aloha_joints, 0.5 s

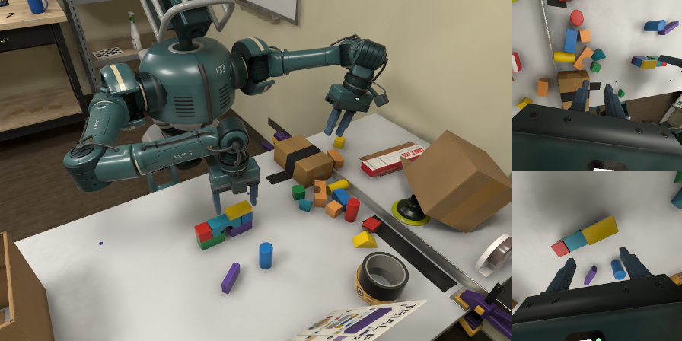R joints 90 27 -81 98 93 -99 -96, 442 -72 137, -3 1 -100, 21 98 1, 80. L joints 105 58 -82 99 116 -98 36, 431 241 242, -6 -30 -95, -17 -94 31, 28. Torso joints 259. Base. Camera 999 -353 744, -67 41 -63, 52 85 0
[1.825, 1.020, -1.438, 1.732, 2.032, -1.717, 0.637, 0.25, 1.569, 0.464, -1.412, 1.714, 1.622, -1.724, -1.673, 0.73, 0.259, 0.000, 0.000, 0.000]

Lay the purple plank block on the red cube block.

[1.823, 1.021, -1.439, 1.734, 2.031, -1.715, 0.636, 0.25, 1.545, 0.494, -1.455, 1.358, 1.536, -1.666, -1.392, 0.73, 0.260, 0.000, 0.000, 0.000]
